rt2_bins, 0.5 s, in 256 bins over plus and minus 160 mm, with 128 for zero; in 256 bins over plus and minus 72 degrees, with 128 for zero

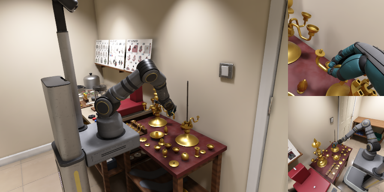R 526 73 173, 10 37 -92, 98 12 16, 0, tips 13 34 104, 19 45 104, 5 47 105. Base. Camera -271 -860 704, 51 80 -31, 83 -55 -6

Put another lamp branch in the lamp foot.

0 167 96 121 132 129 99 255 127 128 128 128 128 128 128 128 128 128 128 128
